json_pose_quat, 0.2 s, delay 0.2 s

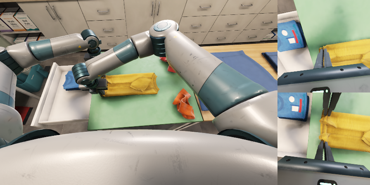R 422 233 861, 17 4 -98, 6 -100 -3, 7. L 556 245 860, -10 3 -99, 6 -100 -4, 4. Base. Head 0 63. Camera 119 3 1467, 45 0 -89, 0 -100 0
{"right": {"position": [0.422, 0.233, 0.861], "rotation": [0.017, -0.996, -0.029, -0.087], "gripper": 0.007}, "left": {"position": [0.556, 0.245, 0.860], "rotation": [0.016, -0.998, -0.033, 0.050], "gripper": 0.004}, "base": [0.000, 0.000, 0.000], "head": [-0.001, 1.101]}

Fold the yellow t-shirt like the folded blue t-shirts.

{"right": {"position": [0.424, 0.204, 0.901], "rotation": [0.038, -0.995, -0.028, -0.089], "gripper": 0.006}, "left": {"position": [0.559, 0.217, 0.900], "rotation": [0.040, -0.997, -0.034, 0.048], "gripper": 0.006}}
